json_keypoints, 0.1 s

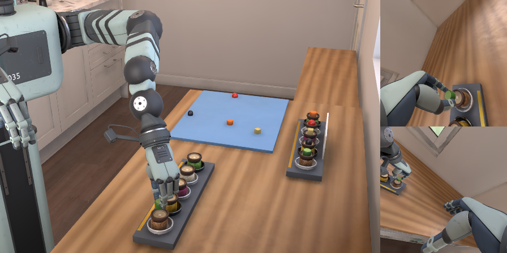R 511 -237 284, 0 0 -100, 100 0 0, 81, tips 13 -10 103, 18 89 104, 3 90 105, -11 90 102. L 644 -18 87, 0 -1 -100, -93 37 0, 10, tips 13 -23 105, 13 -54 106, 5 -37 57, -8 -35 51. Base. Camera 1221 -558 639, -61 66 -43, 74 67 0
{"right": {"points": [510.9, -236.6, 404.3, 460.3, -236.5, 284.5, 560.9, -236.5, 284.2], "thumb": [12.5, -10.3, 103.3], "index": [17.8, 89.0, 104.3], "middle": [3.3, 89.6, 105.3], "ring": [-10.6, 89.9, 102.2]}, "left": {"points": [643.8, -16.8, 207.0, 629.8, -12.3, 86.9, 657.3, -23.4, 87.0], "thumb": [12.9, -22.8, 104.7], "index": [12.6, -53.6, 106.0], "middle": [5.4, -36.6, 57.4], "ring": [-8.2, -34.9, 50.9]}, "base": [0.0, 0.0, 0.000]}

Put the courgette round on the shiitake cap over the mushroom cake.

{"right": {"points": [511.0, -236.2, 404.3, 460.5, -236.3, 284.4, 561.1, -236.3, 284.2]}, "left": {"points": [645.5, -21.4, 204.1, 636.3, -18.8, 84.1, 654.8, -26.4, 84.2], "thumb": [13.0, -28.2, 103.6], "index": [13.0, -48.3, 104.7], "middle": [5.3, -36.5, 58.0], "ring": [-8.2, -34.9, 50.8]}, "base": [-0.1, 0.0, 0.000]}
